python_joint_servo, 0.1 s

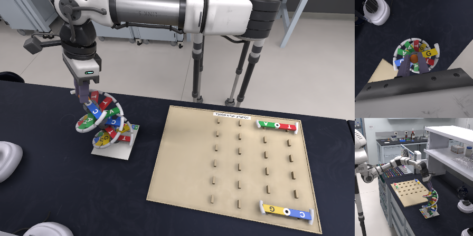R joints -6 109 83 85 87 77 -38, 737 -411 290, 30 -30 -90, -69 -72 1, 21. Torso joints 680. Base. Camera 1009 -79 668, -52 -14 -84, -17 98 -6
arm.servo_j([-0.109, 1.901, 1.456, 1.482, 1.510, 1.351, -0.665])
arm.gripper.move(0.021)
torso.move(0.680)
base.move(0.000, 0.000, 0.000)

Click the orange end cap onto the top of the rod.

arm.servo_j([-0.114, 1.894, 1.463, 1.496, 1.519, 1.341, -0.673])
arm.gripper.move(0.011)
